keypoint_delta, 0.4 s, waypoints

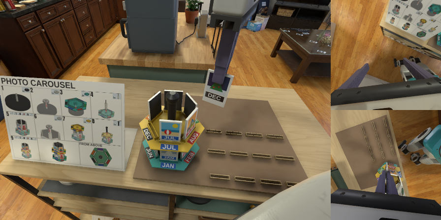R 124 204 323, 1 100 0, -53 0 -85, 5. L -472 174 58, 0 100 0, 90 0 44, 128. Base. Head -26 44. Camera 1349, 0 69 72, 100 0 0

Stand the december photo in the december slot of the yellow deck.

R376444493501500492495500511 L500500500500499500500499500 B500500500
